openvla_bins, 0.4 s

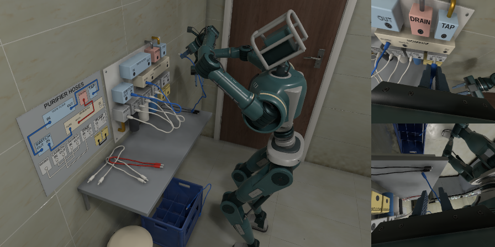R 87 -251 1761, -1 97 -25, 100 1 -3, 28. L -11 -368 1495, -66 36 66, 47 -49 73, 13. Base. Camera 1763, 1 -83 -56

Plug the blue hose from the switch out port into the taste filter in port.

128 128 128 128 128 128 64 128 97 106 129 122 125 0 128 128 128
